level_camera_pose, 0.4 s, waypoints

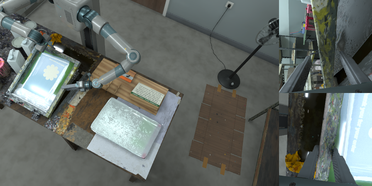R -558 1390 1064, 14 95 30, -42 33 -85, 32. L -418 1459 763, -96 28 -5, 25 92 32, 70. Base. Camera 1579, 9 88 46, 99 -11 0
R361847516514595530458533415032 L395865441404528495525592532070 B500500500

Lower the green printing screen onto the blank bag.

R361850517512595528457530415023 L413862444408538489532588534100
